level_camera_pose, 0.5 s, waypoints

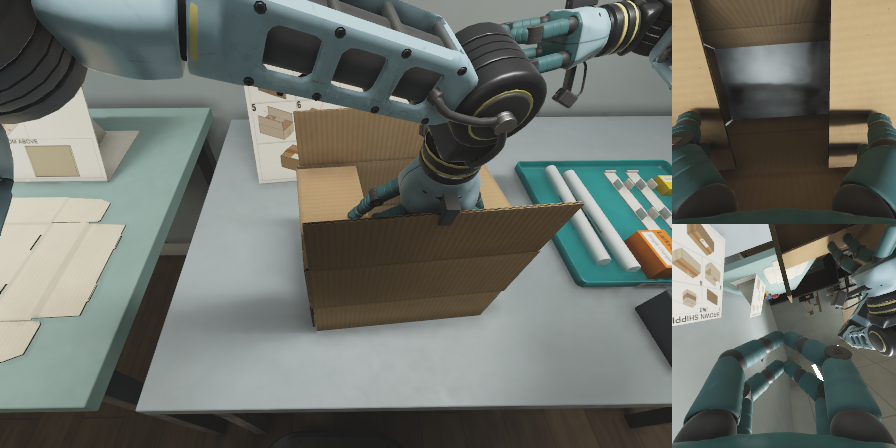R 206 190 438, -98 17 -7, 2 -29 -96, 0, tips 19 -7 130, 19 7 130, -19 6 131, -19 -7 130. L 112 344 263, 0 99 14, 100 0 2, 112, tips 19 87 118, 19 -87 118, -19 -88 118, -19 88 118. Base. Head 0 52. Camera 548, 0 79 62, 100 0 0
R551548360402517493502471404000t500500500i500500500m500500500r500500500 L528586316500599514600500502112t500500500i500500500m500500500r500500500 B500500500 E500500

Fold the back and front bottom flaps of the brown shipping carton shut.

R547557362402517491504471404000t500502499i500497498m500497498r500504499 L528587316499599514600501501112i500499500m500501500r500500501
